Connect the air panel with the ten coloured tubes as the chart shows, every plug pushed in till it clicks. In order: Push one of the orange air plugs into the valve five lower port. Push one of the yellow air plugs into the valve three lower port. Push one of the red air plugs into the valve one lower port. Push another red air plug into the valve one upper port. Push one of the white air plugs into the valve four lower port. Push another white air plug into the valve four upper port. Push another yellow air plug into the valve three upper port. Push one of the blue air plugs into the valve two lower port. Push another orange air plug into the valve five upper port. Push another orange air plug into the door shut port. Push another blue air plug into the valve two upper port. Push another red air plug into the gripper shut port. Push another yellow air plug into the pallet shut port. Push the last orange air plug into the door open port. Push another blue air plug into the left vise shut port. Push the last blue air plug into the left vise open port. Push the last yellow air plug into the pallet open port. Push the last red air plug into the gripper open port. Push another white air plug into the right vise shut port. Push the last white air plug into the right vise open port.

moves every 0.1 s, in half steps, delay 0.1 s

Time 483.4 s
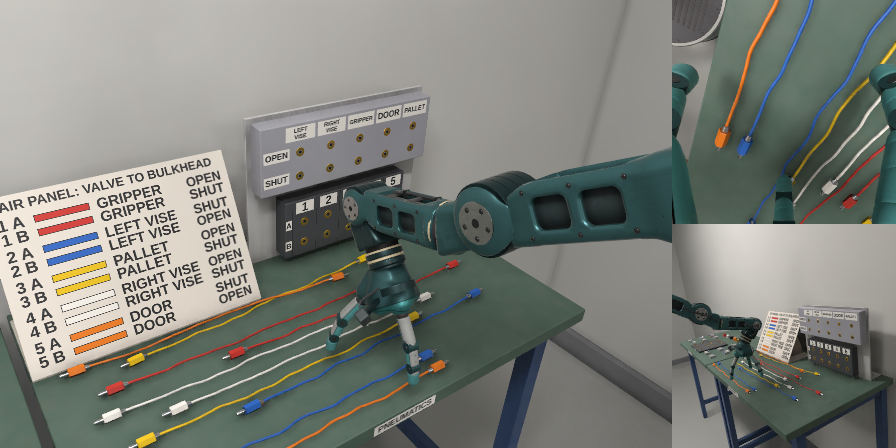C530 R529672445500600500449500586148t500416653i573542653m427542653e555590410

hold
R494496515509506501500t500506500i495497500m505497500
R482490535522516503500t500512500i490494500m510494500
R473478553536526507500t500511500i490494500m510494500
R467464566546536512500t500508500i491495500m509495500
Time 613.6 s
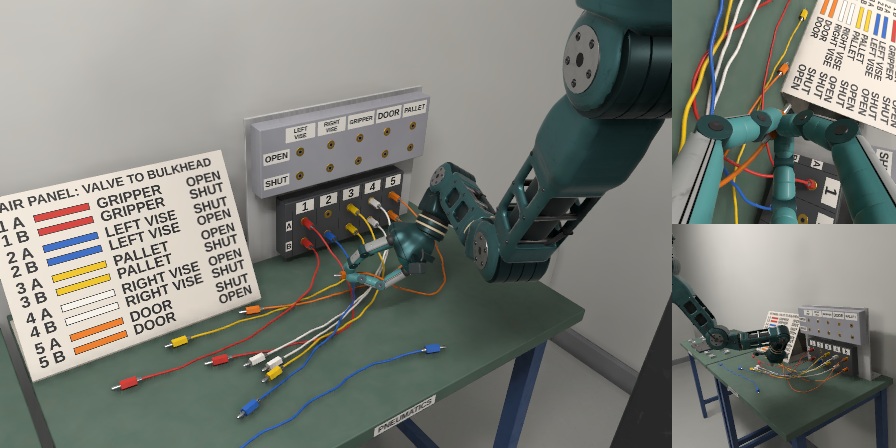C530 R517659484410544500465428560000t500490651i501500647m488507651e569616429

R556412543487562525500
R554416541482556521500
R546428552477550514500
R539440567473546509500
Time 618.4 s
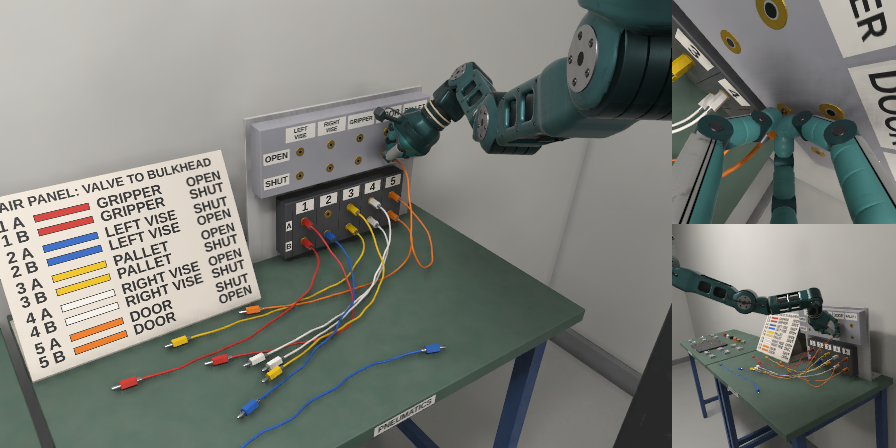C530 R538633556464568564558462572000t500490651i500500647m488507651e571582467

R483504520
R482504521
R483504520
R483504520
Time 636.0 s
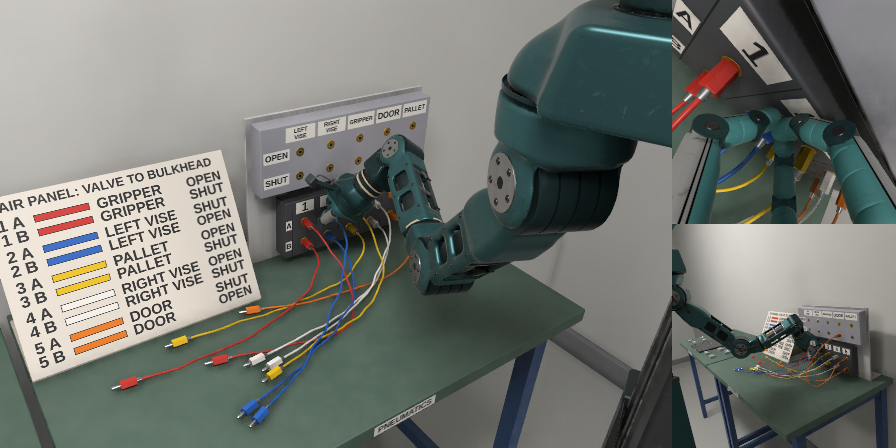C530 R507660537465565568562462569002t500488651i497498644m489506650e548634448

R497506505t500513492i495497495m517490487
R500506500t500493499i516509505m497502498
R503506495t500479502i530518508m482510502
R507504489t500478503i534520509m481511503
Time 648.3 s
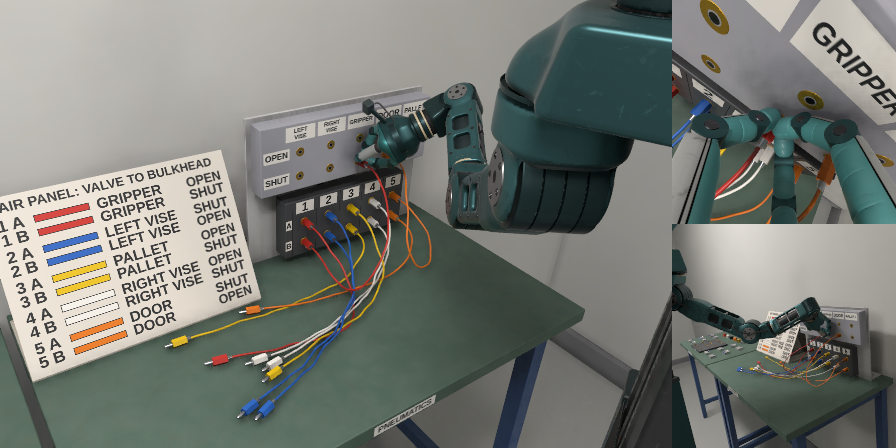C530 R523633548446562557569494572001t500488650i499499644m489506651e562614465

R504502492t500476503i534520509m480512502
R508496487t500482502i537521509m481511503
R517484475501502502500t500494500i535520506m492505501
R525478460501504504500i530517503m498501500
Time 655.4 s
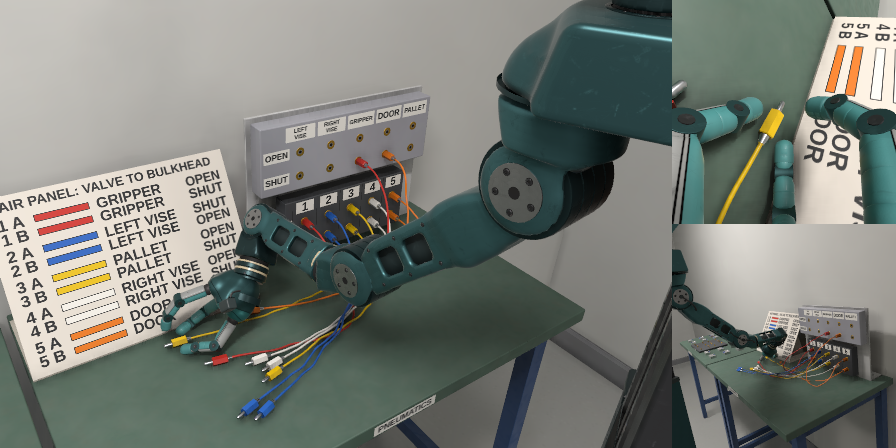C530 R441681459422556473445458572048t500467652i528516653m473516652e519631438

R514476510t500501500m499501500
R521480512499502504500
R521484512498502507500t500504500
R513492508
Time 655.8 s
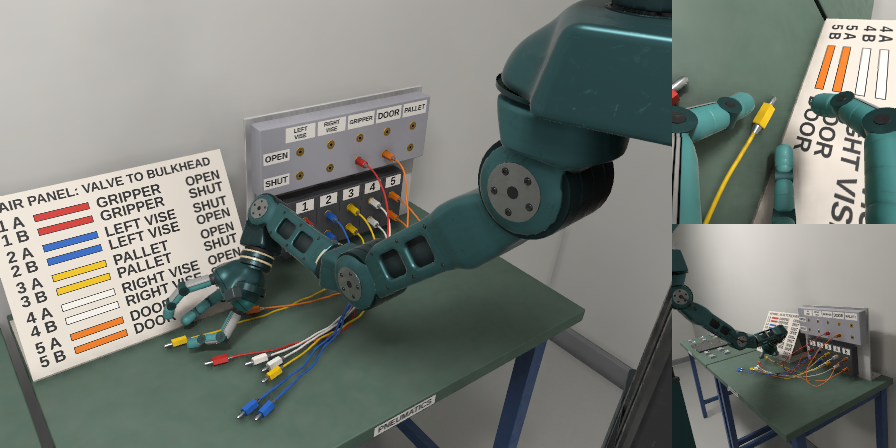C530 R444677460421556473446458573055t500463652i530518653m469518653e522633437

R505496503
R499500498501500502500
hold
hold
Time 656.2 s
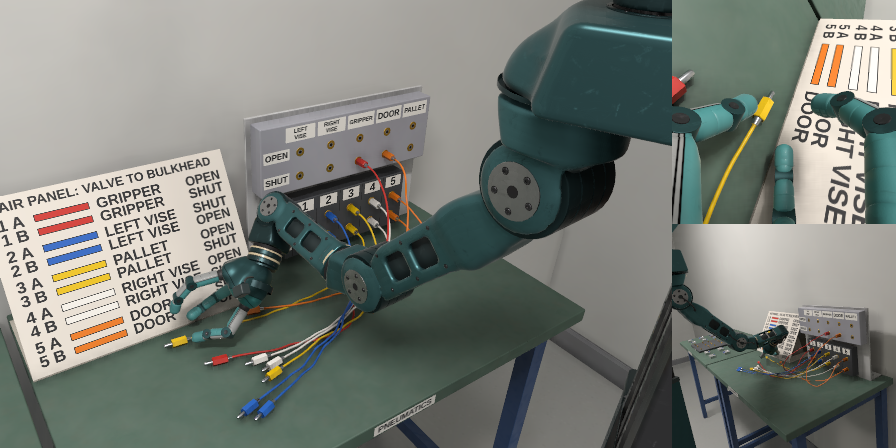C530 R446675461420553473447457573054t500465652i530518653m469518653e523633437

hold
R493510498499496498500t500503500i497498500m503498500
R487518494501494496500t500505500i495497500m505497500
R485520492501492496500t500505500i495497500
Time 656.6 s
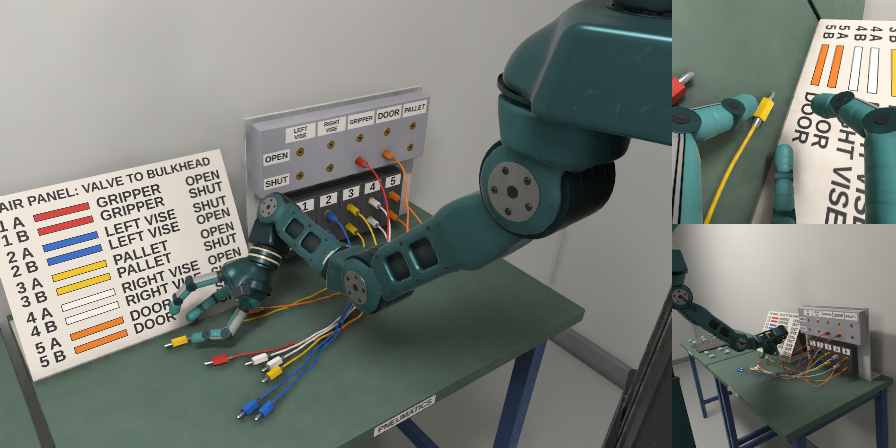C530 R445676461420553473446457573052t500466652i530517653m470517653e523633438

R485518492501494496500t500505500i495497500m505497500
R487516494501496496500t500505500i495497500m505497500
R492516494t500505500i495497500m505497500
R494516496499498498500t500505500i495497500m505497500
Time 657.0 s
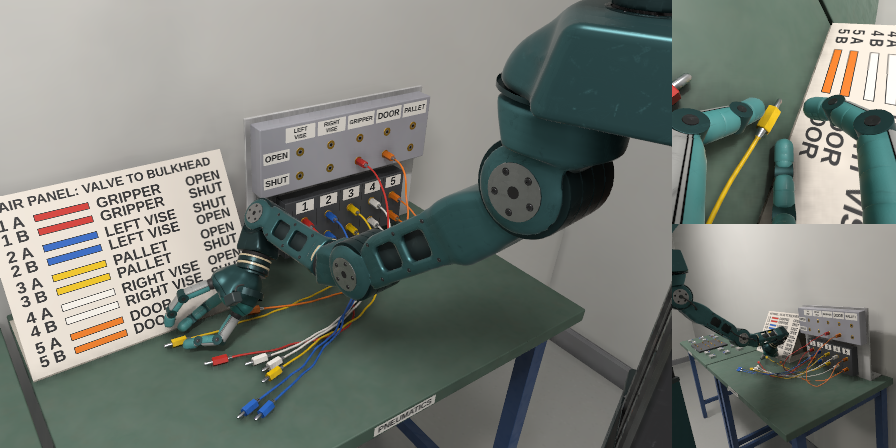C530 R442680459423556469442458570038t500473652i524514653m476514653e518629440

R495512497t500505500i495497500m505497500
R497510499t500505500i495497500m505497500
R500510500t500505500i494497500m505497500
R500510500t500504500i494497499m504497500
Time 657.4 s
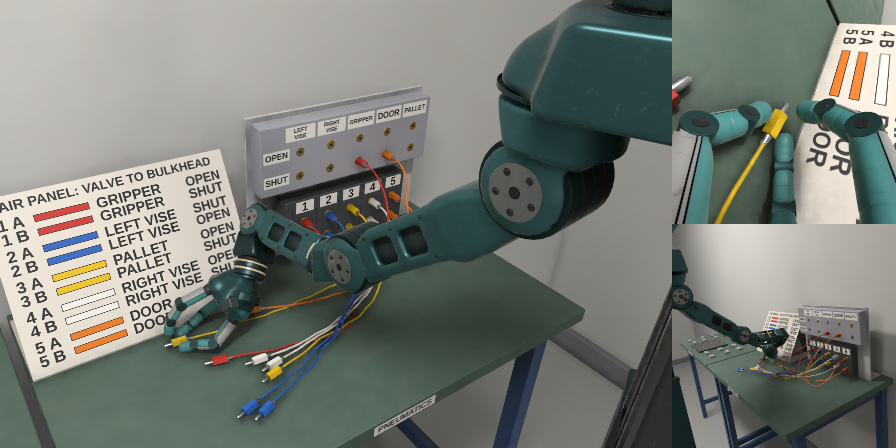C530 R441683459424556468441459570024t500480652i518510653m482510653e517627441

R500514500t500504500i494497499m504498500
R500516500t500498500i495497499m499500500
R500518500t500508497i489494494m511494494
Rt500517491i479488485m523487485
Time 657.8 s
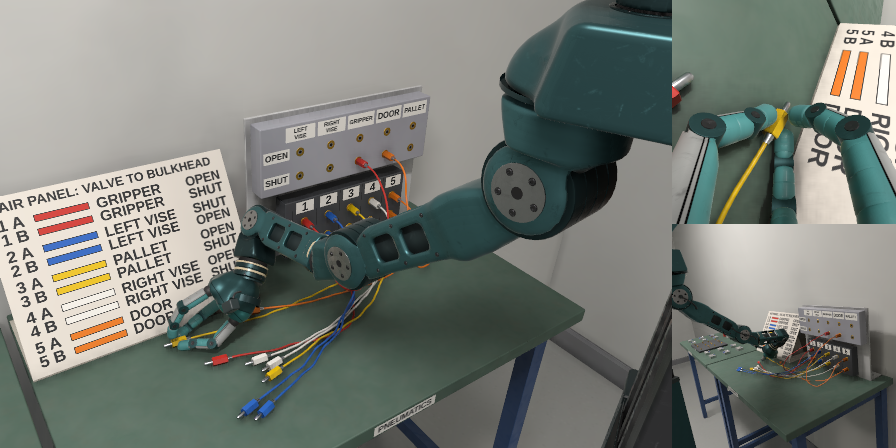C530 R441683459423555468441458569014t500484652i511506652m486508652e516626441

Rt500524486i474485477m531482477
Ri479488482m530483477
Rm528484478
Rt500523486i482489485m526485479
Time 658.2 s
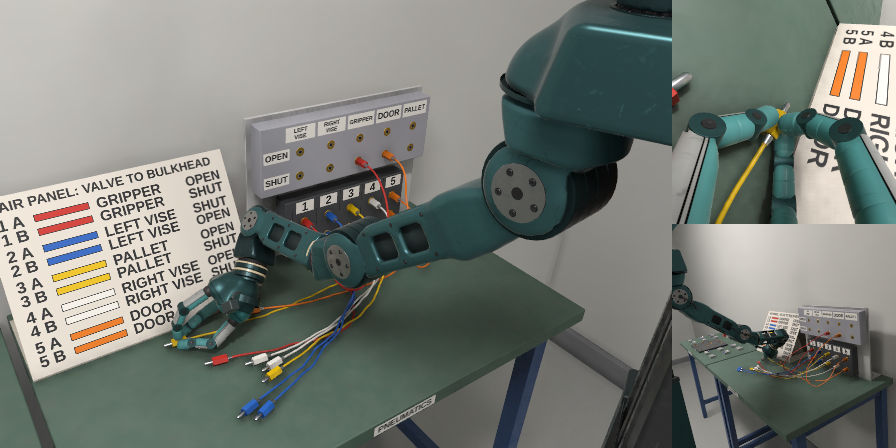C530 R441683459423555468441458569003t500486651i502501646m490506650e516625442

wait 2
R511492503501504502500
R521466508501508508500
R534442514502516518500t500519488i484491486m527484478
R547430516502522527500
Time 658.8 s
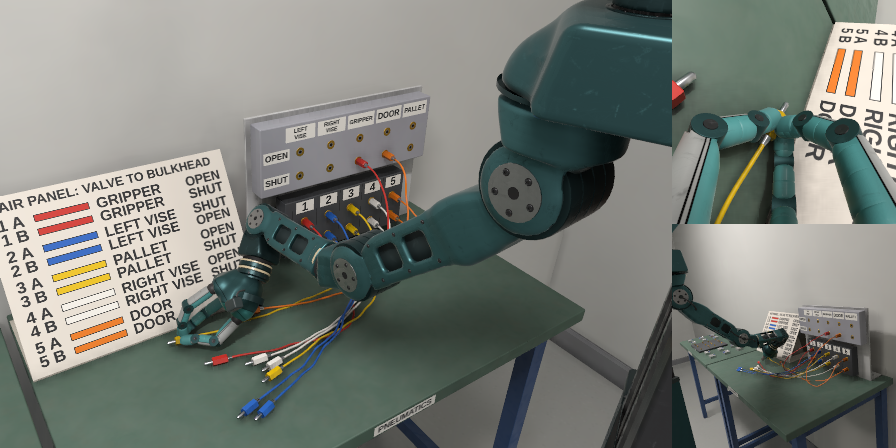C530 R443681460421554470444457571000t500488650i500500645m489506651e520631439

R568434520504534524500
R583440528506544517500
R593444533504550511500
R601442539501552510500
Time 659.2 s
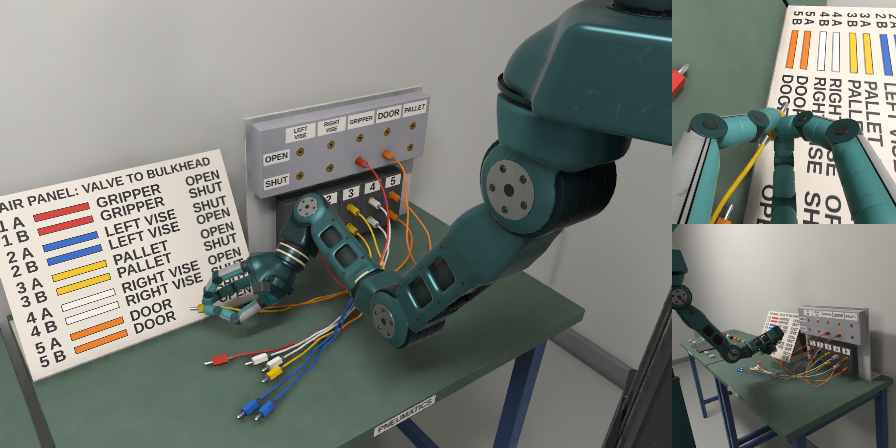C530 R456667465410542492469447579000t500488650i500500645m489506651e536644428

R606438541501550510500
R609438542499548511500
R607438543499548511500
R607438543497546511500
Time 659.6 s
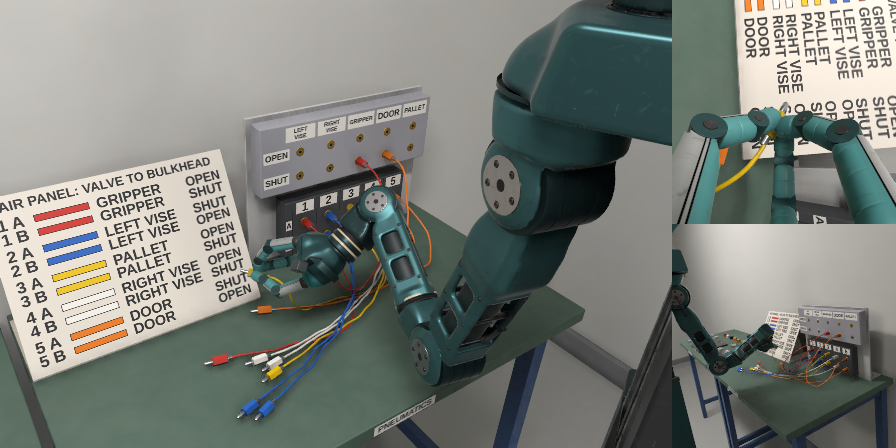C530 R477654474410536526502445584000t500488650i500500645m489506651e550651417

R605438546497544511500
R604440548497542511500
R602444553499540511500
R599448564501538508500
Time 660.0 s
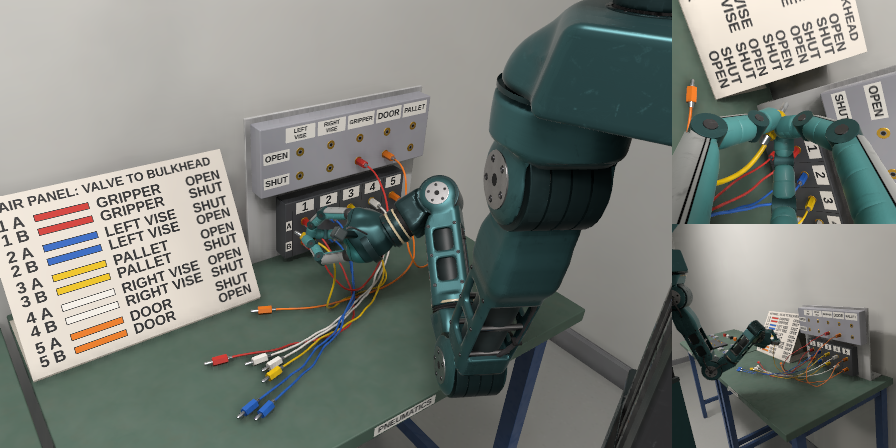C530 R500641483420530552532448579000t500488650i500500645m489506651e556652413

R593454577501534504500
R584464590502528499500
R579472600501526496500
R575476606499524492500t500517490i487492489m525486481
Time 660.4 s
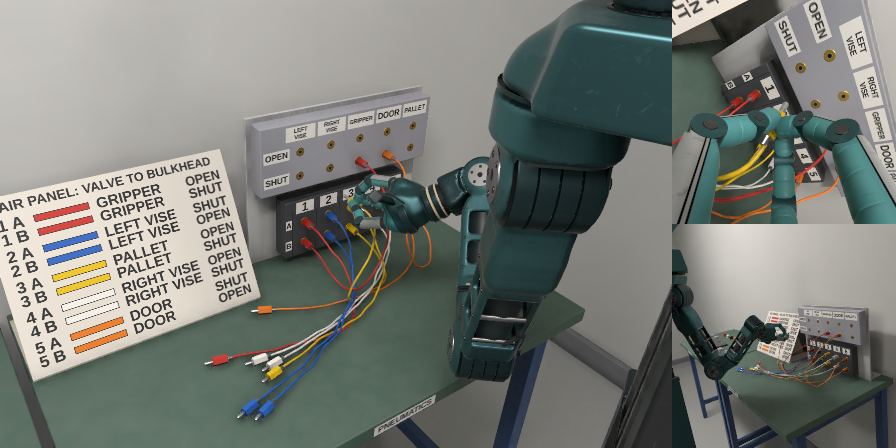C530 R520631499434527570552449569000t500488650i500500645m489506651e562650422

R571478607499522490500t500520488i484491486m527484478
R568478606498520488500
R570476605496520487500
R571476607493520485500
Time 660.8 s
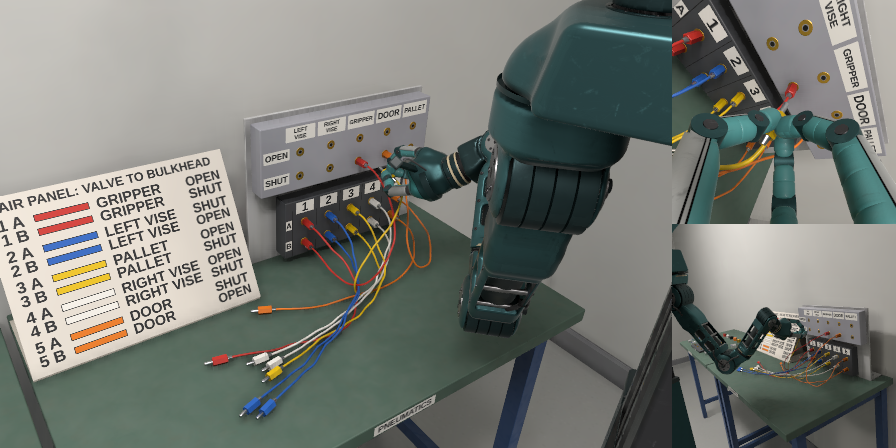C530 R536627521448532579558446561000t500488650i500500645m489506651e567642438

R569478608491520484500
R569478608486518482500
R561486602484514482500
R544504589482508483500
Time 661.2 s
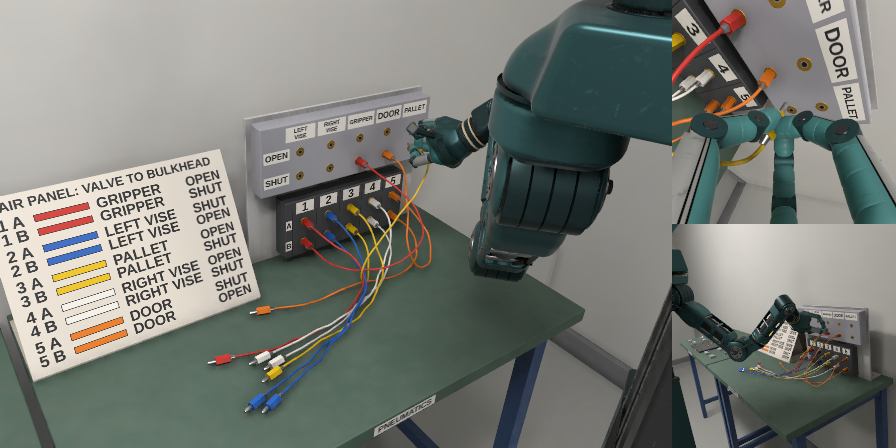C530 R552622544462543582560444557000t500488650i500500645m489506651e572626455

R520530569482504485500
R498550545487500487500
R484552528493498492500
R482538521496498495500
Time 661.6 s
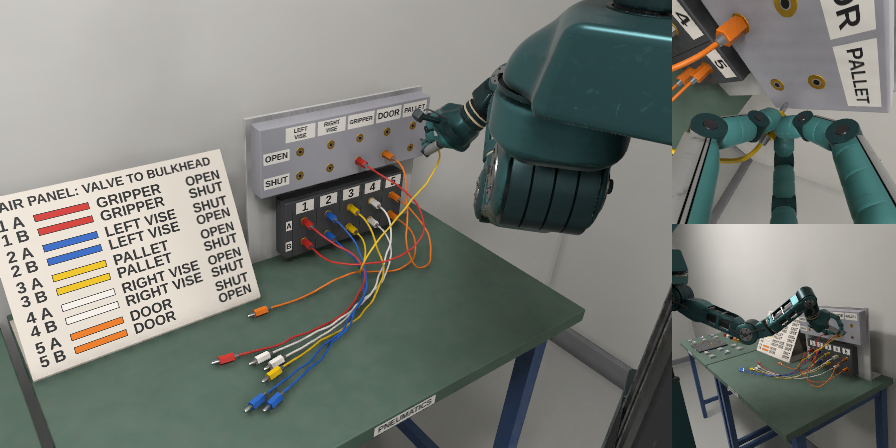C530 R558627559470556577556445562000t500488650i500500645m489506651e573611466

R486518515
R492508507t500518489i486492488m526485480
Rt500513493i492495494m519489486
hold
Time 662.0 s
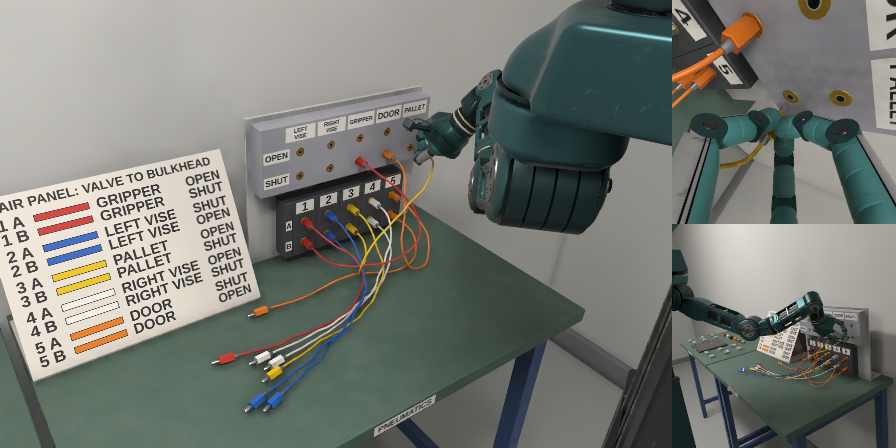C530 R556633562470558576554445563000t500488650i500500645m489506651e571609467

hold
hold
R497500503497500497500t500514493i491495493m520488486
R494500508494502496500
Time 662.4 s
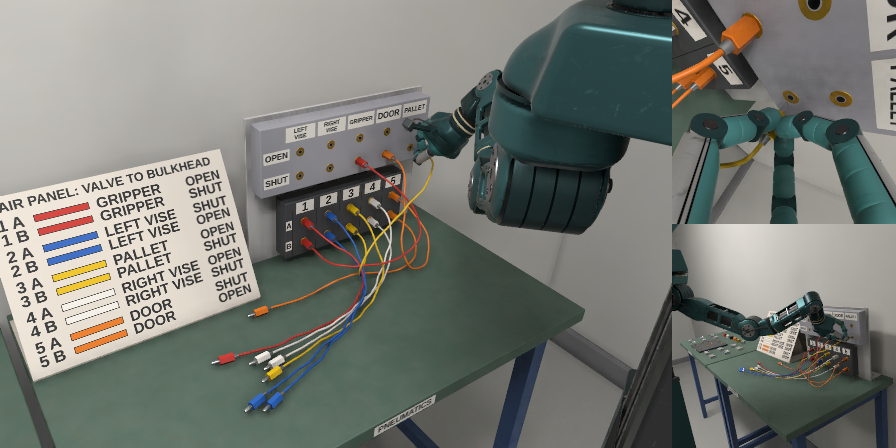C530 R556633562470558576554445563000t500488650i500500645m489506651e571609467

R493498511495502497500
R492502509
R493500511t500512494i493496496m518490489
R493500511t500508496i498499499m513492492
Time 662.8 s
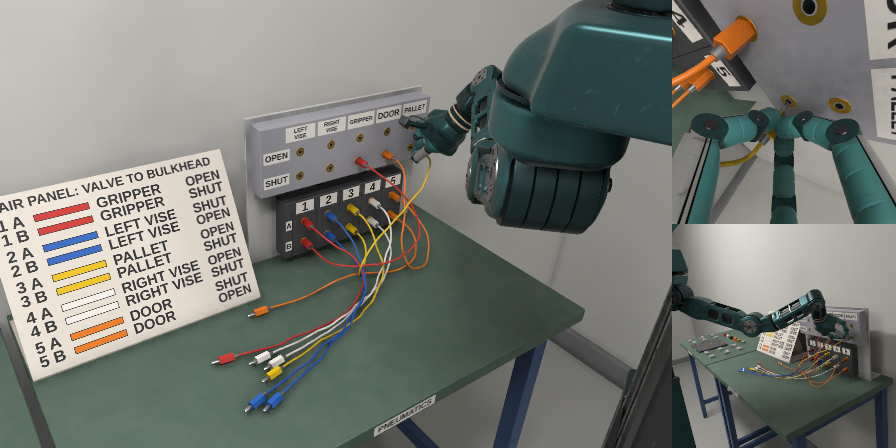C530 R554633564472561575554446564000t500488650i500500645m489506651e570605470

R494498506
Rt500511495i494497496m516491490
Rt500514493i491495494m519489487
Rt500516491i488493491m522487484
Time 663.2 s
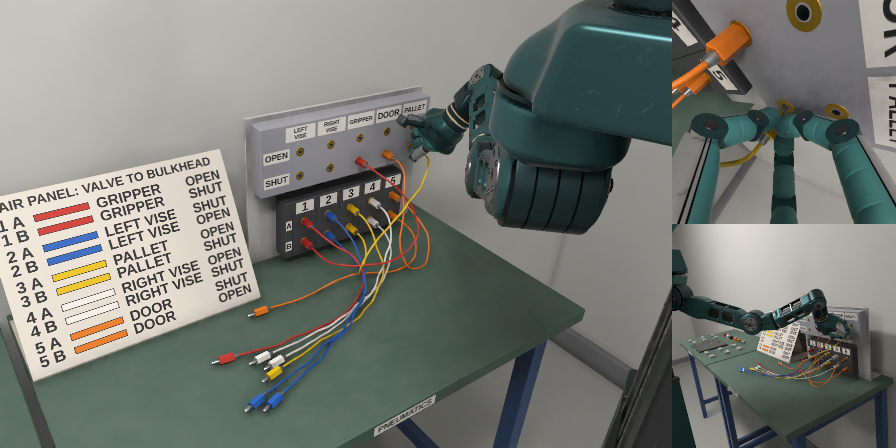C530 R554633565472561574554446564000t500488650i500500646m489506651e570603470

Rt500518489i486492488m525486481
R497500503500500500500t500520487i484491485m528484478
Rt500522486i482490484m529483476
R494500506
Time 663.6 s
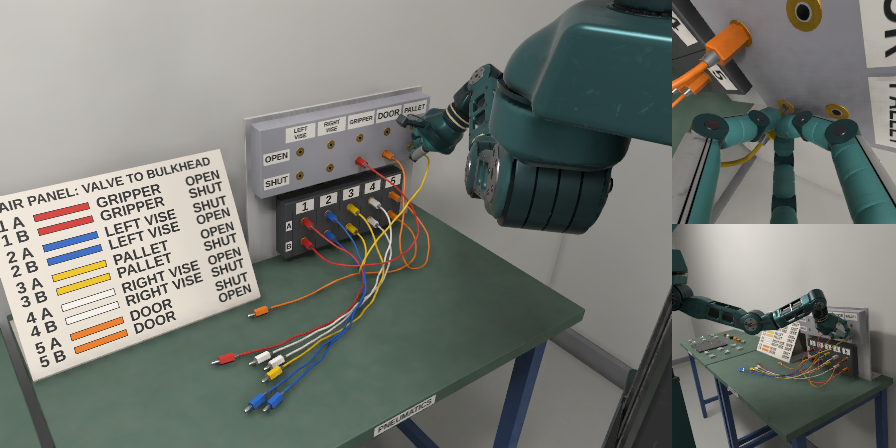C530 R554633565473561574554446564000t500488650i500500646m489506651e570603470

R492500509m530483475
R489500512
R489502512
R488500514
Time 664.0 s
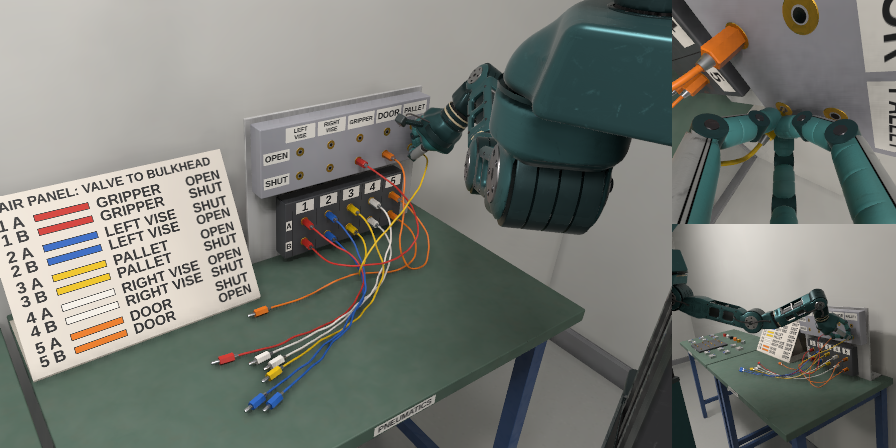C530 R553633566473561574554446565000t500488650i499500645m489506651e569602471

R487502517
R485502520
R483502520
R483504520
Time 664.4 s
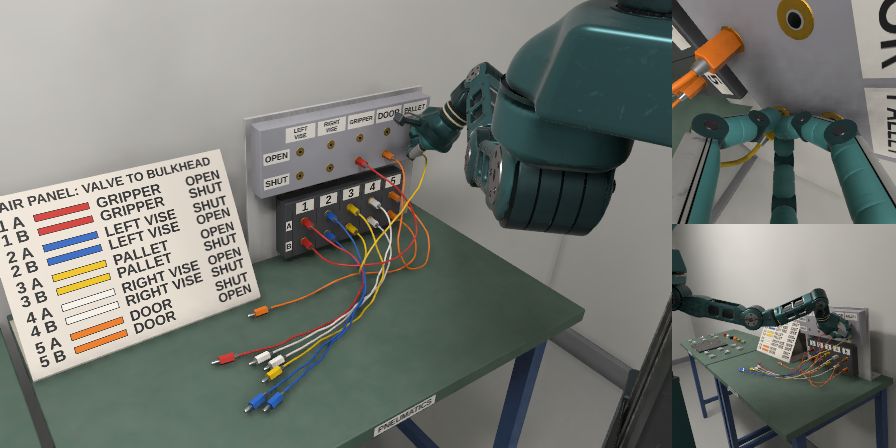C530 R552633567473562574554446565000t500488650i499499645m489506651e569599472

R483504520
R483504520
hold
hold
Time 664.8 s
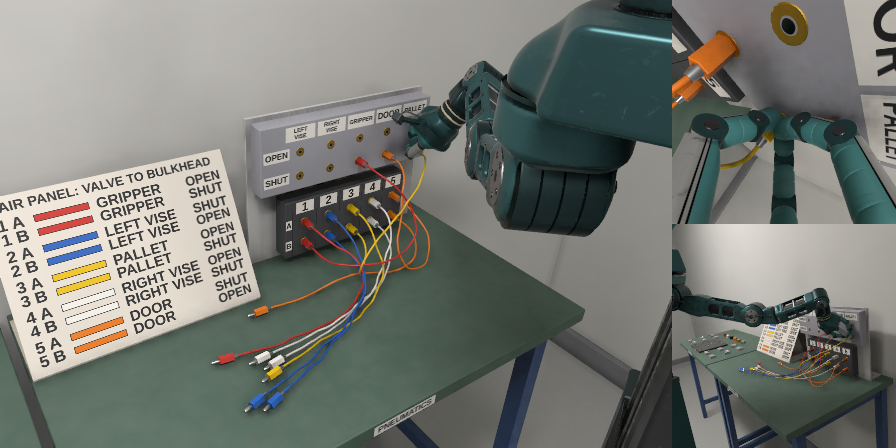C530 R552633568473562574554446565001t500488650i498499644m489506651e568596473

hold
R491506511t500522486i486492486m529483476
R496506506t500513492i495497495m519489485
R498506501t500493499i516509505m498501497
